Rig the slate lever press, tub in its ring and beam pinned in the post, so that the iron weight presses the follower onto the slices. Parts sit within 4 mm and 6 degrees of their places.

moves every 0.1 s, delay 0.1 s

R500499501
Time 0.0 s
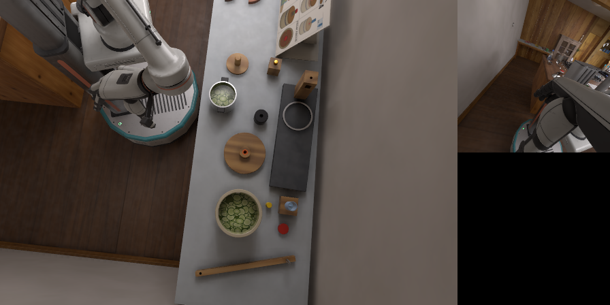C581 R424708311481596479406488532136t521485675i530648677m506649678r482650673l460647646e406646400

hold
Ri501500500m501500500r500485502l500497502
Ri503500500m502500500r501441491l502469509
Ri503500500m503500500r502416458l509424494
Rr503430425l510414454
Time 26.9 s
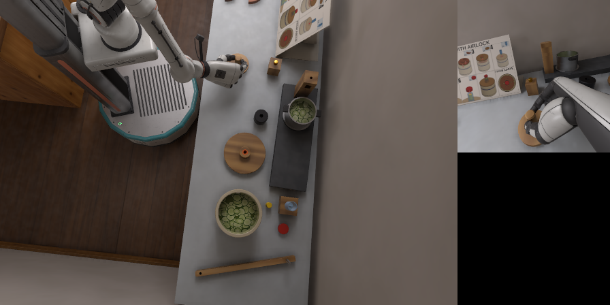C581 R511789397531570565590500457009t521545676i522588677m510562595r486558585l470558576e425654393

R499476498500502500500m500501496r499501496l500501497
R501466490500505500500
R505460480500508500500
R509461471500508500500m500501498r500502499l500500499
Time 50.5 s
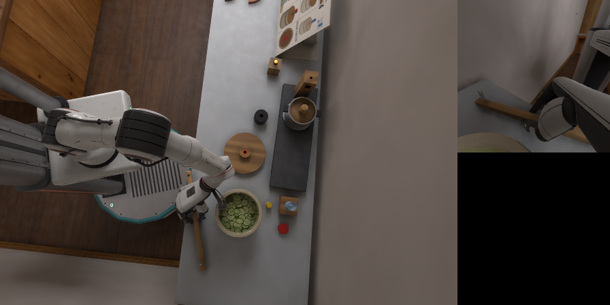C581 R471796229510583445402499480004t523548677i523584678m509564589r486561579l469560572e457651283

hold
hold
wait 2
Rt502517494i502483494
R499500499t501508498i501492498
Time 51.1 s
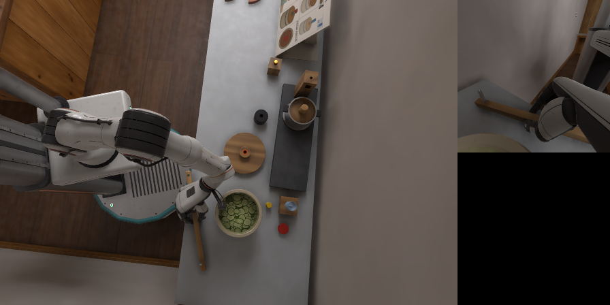C581 R471796229510583445402499480004t522548676i523584678m509564589r486561579l469560572e457651283

Rt500500501i501500500
Rt500499500i500501500
Rt500499500i500502500
Rt500499499i499502500
Rt500497500i499503500
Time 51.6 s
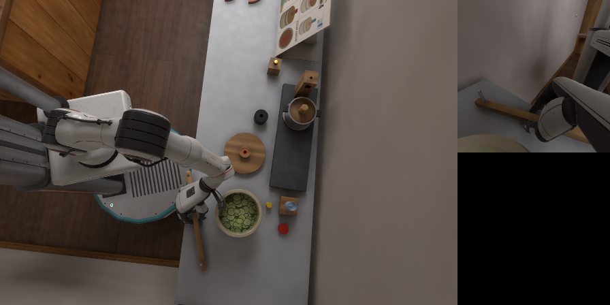C581 R471796228510583446402499480008t522545677i523586678m509564589r486561579l469560572e457651283

Rt500491500i499509500m500500503r500499502l500499502
Rt499491500i499510500m500498510r500497509l501497507
Rm500499507r500498507l501498505
Rm499499510r500499504l501498508
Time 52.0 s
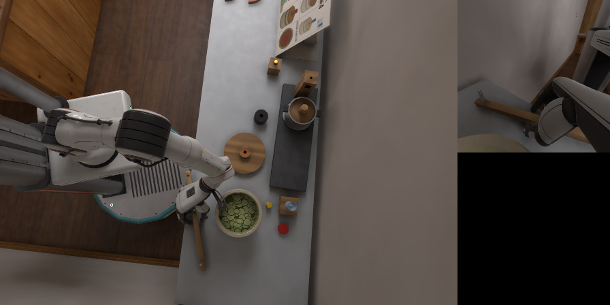C581 R471796228510583445402499480021t521536677i521596678m510562596r486558586l469557578e457651283

Rt500499500i500501500m499500508r500498505l501499506
Rm499500507
Rr500499504
Rm500500502r500500503l501500501
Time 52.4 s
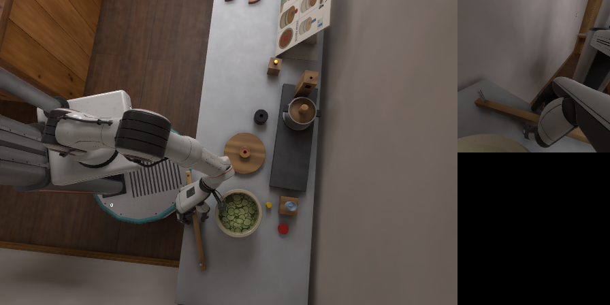C581 R471796228510583445402499480023t521536677i522598678m509562604r486556592l470556584e457651283

Rr500501502
Rr500501502
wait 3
R500500501
hold
hold
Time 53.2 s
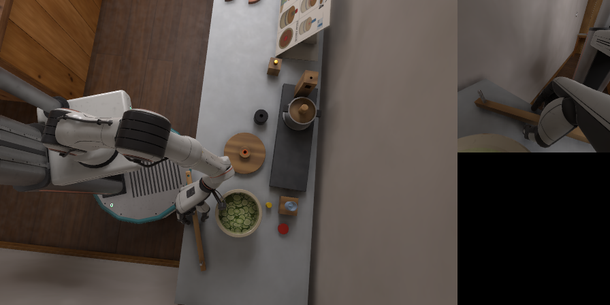C581 R471796229511583446402500480023t521536677i522598678m509561605r486557594l470556584e457651283

R499497500
R498488503
R497479506500499500500t500499500i500501500
R497478502499494500500
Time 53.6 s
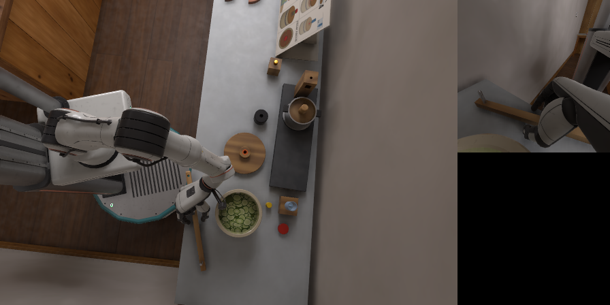C581 R471793230511583446402500480023t521536677i522598678m509561605r486557594l470556584e454647284

R498483495498489500500
R499485487498485499500
R500486482497483499500
R500487479497483499500
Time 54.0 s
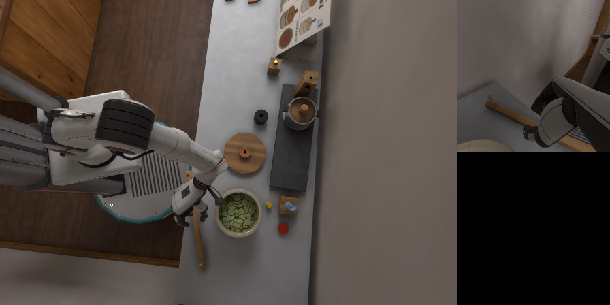C581 R471785226521582447407500462024t521535677i522599678m509562605r486557594l470556584e447640285

R501487477497482498500
R501487476496482498500
R501488476496482498500
R501488476497482497500
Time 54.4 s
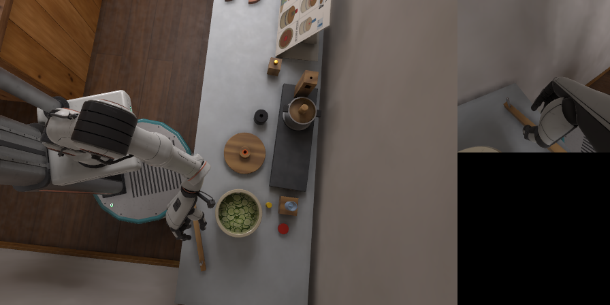C581 R473780216538579451421499438024t521535677i522599678m509562605r486557594l470556584e440634280

R502488476497483497500
R502488476497482497500
R503489477497482497500
R503489478498482497500
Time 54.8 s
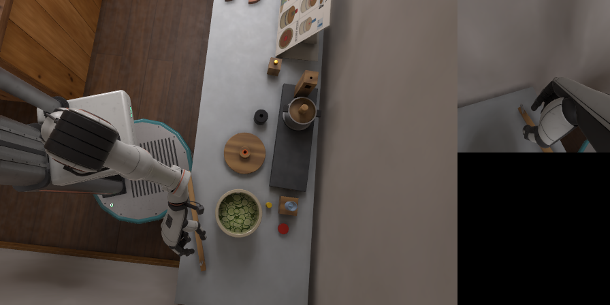C581 R475775206553576461441500419024t521535677i522599678m509562605r486557594l470556584e431631272

R504489480498483497500
R504489481498482497500
R505490483499482497500
R505490485499482497500
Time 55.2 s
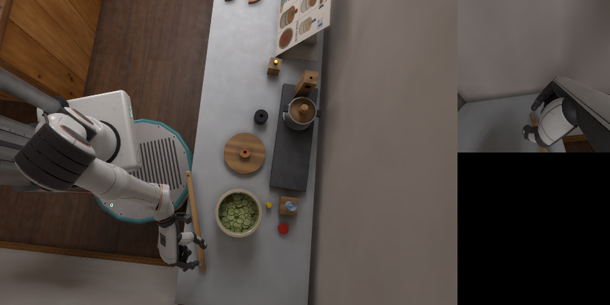C581 R478771198564573476465500406024t521535677i522599678m509562605r486557594l470556584e422629265

R506490487499482498500
R507491491500482498500
R508491494500481499500
R507492498500481499500
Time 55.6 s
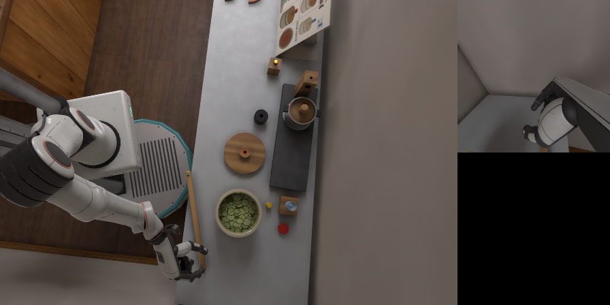C581 R481767195570571495492500400024t521535677i522599678m509562605r486557594l470556584e414628259

R508492500500481499500
R508494504500482500500
R509495507500481501500
R508496509499481501500
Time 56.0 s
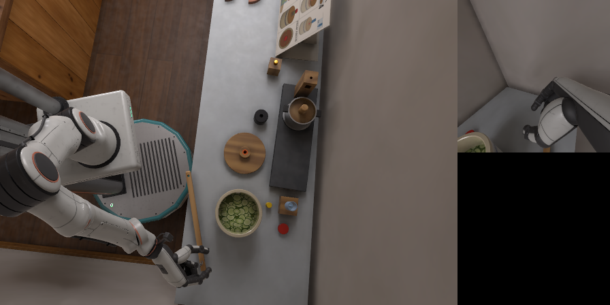C581 R485765197569571514521500402024t521535677i522599678m509562605r486557594l470556584e410628256

R507497511499482502500
R505498513499482502500
R504499513499481502500
R503500513499481502500
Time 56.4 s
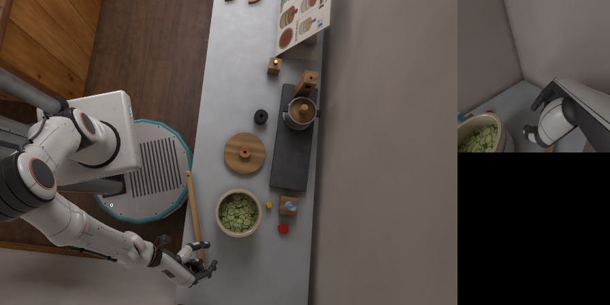C581 R487764203560574531547499412024t521535677i522599678m509562605r486557594l470556584e408629253

R502502512499481502500
R500503511498482502500
R497503509498482502500
R496504507498482502500
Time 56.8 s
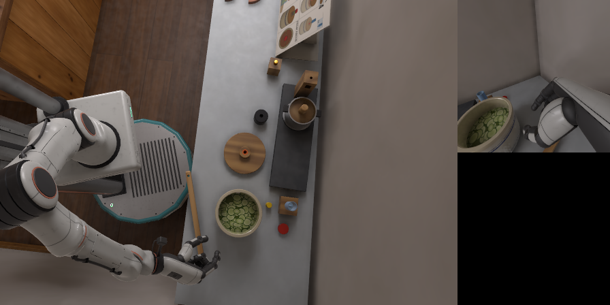C581 R487765209546577545570500428024t521535677i522599678m509562605r486557594l470556584e409632249

R495505505498482502500
R493506504498482501500
R492506503498482501500
R492507503498481501500
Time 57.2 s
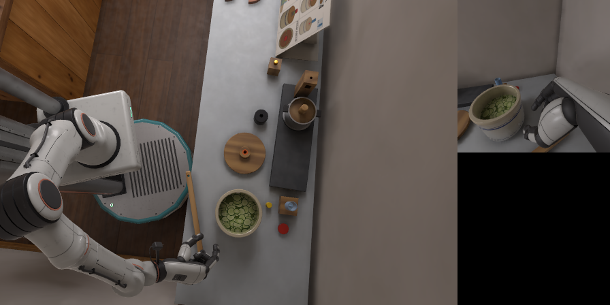C581 R483768211531579553587500450024t521535677i522599678m509562605r486557594l470556584e410636244

R491508503498481501500
R491509503498482501500
R491509503498482501500
R492510504498482500500
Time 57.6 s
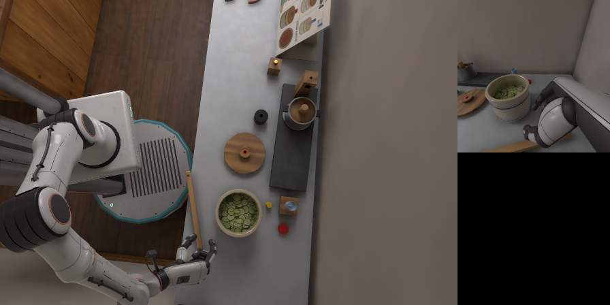C581 R479772212515581556597500474024t521535677i522599678m509562605r486557594l470556584e412641239

R493512505498482500500
R493514506499482500500
R494515507499482500500
R496516510499485500500
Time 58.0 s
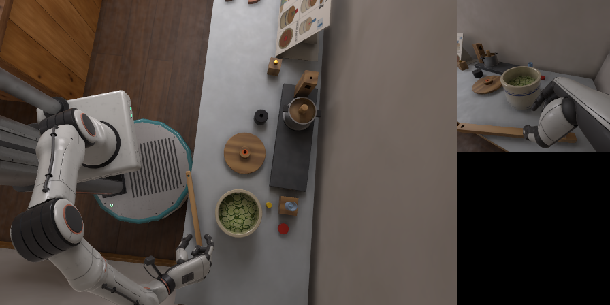C581 R474778214497583556600500505024t521535677i522599678m509562605r486557594l470556584e417650232

R497518513500489500500
R497521515500494500500
R497521515
R498513510
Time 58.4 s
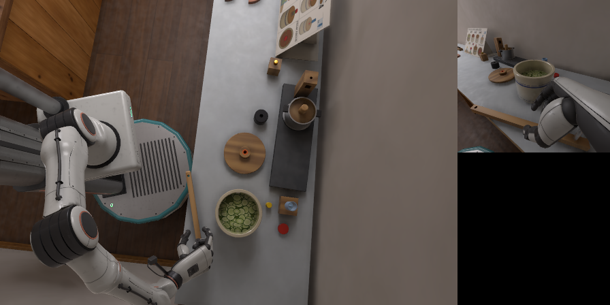C581 R473787220489583555598500520024t521535677i522599678m509562605r486557594l470556584e420655230

hold
hold
hold
hold
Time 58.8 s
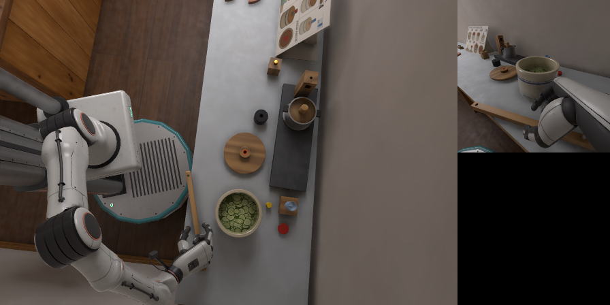C581 R472789221489583555598500519024t521535677i522599678m509562605r486557594l470556584e421655230

R498508507t500505500i499495500
R497516514
R497517515t500505500i500494500
R498512509t500501499i500497499
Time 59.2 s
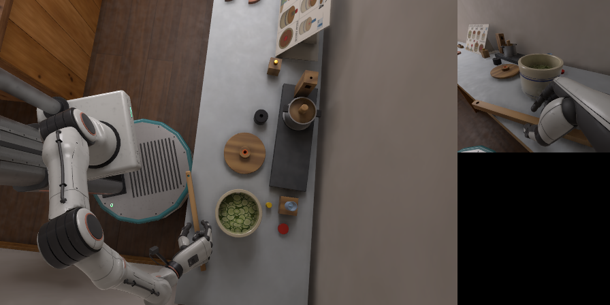C581 R472794225489583555598500519018t521539677i521595678m509562605r486557594l470556584e421656229

R498507505t501507498i501491498m500500498r500500498l500500499
Rt501500500i500498500m500501500r499500500l500500501
Rt501506499i501493499m500500498r500500498l500500499
Rt499497501i499502501m500500502r500500501l500500501
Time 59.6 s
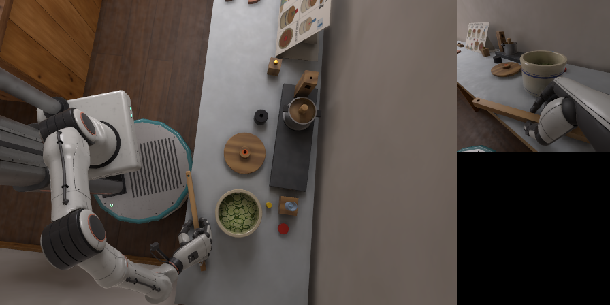C581 R471796226489583555598500519012t522542676i522590678m509562604r486557593l470556584e422658229

Rt499502501i500497501m500500501
Ri500498501
Rt500504501i500494500
Rt500505500i500493500
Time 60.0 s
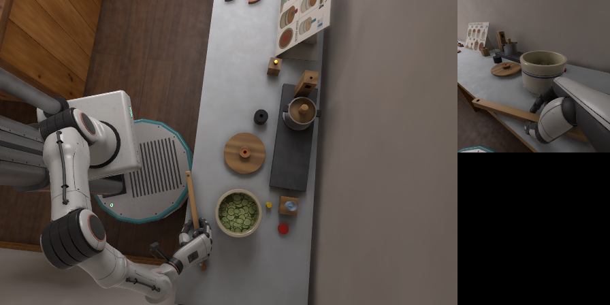C581 R471796226490583555598500519009t521544677i522587679m509562605r486557594l469556585e422658229

Rt500506500i500494500
Rt500502499i501497499
Rt501509497i502490496m500500498r500500498l501500498
Rt501516495i503483494m500499495r500500496l501500496
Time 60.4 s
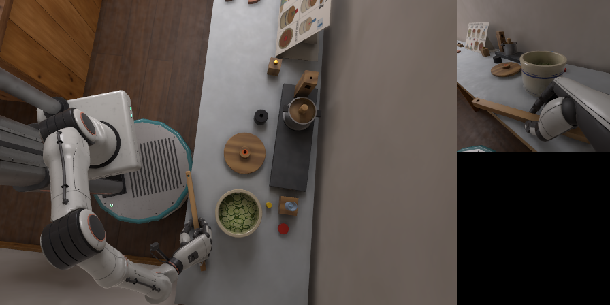C581 R471796226490583555598500519005t521546677i523583678m509562605r486557593l470556584e422658229

Rt502522493i503480492r500500496
Ri503480493m500500495r500500496l501501496
Rm500500495r500500496l501501496
Rr500501496
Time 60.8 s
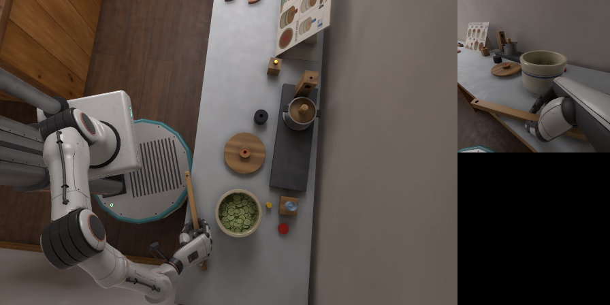C581 R471797226490583555598500519004t521547676i522583678m509562598r486557588l470557579e422658229

Rm500500496r500501496l500501497
Rm500500496r500501496l500501497
R500497501
R500487501m500500496r500501496l500501497
